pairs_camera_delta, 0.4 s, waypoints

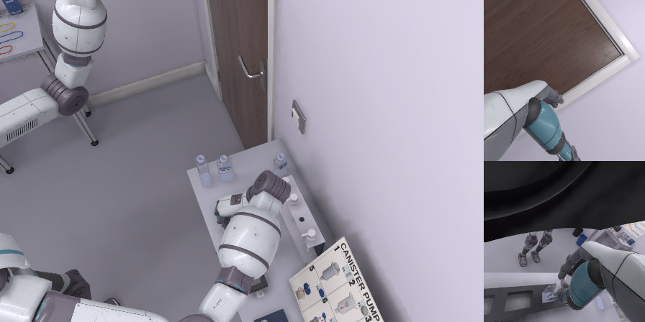R -23 196 1433, 5 52 85, -98 -13 14, 19, tips 21 38 153, 34 77 154, 9 78 154. L -152 -484 1099, 85 43 -30, -52 76 -40, 119, tips 21 14 152, 30 -130 154, 6 -130 154. Camera 1458, -5 -51 -86

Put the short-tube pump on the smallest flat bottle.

R: position x=+0 y=+2 z=+0 rotation rx=+2.6 ry=+25.4 rz=+43.1 grip=-15 thumb thumb_x=+1 thumb_y=+9 thumb_z=-2 index index_x=-1 index_y=-5 index_z=-1 middle middle_x=+0 middle_y=-4 middle_z=-2 | L: position x=+0 y=+0 z=-2 rotation rx=+0.1 ry=+0.0 rz=+0.0 thumb thumb_x=+0 thumb_y=+0 thumb_z=+0
